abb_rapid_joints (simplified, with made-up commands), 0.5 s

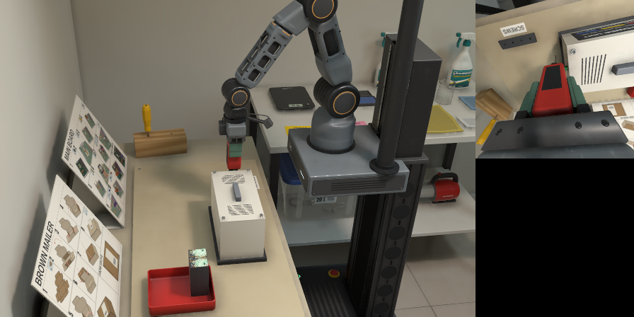R joints -10 12 132 0 36 10, 385 59 1019, 1 0 -100, 0 100 0, 42. Torso joints 592. Base. Camera 595 1575 1920, -12 -84 -52, -99 13 2
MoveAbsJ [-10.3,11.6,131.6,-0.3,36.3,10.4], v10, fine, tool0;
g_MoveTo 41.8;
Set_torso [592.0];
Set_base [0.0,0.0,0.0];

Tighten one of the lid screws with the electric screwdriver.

MoveAbsJ [-11.4,11.6,131.4,0.0,36.5,11.2], v20, fine, tool0;
g_MoveTo 31.8;
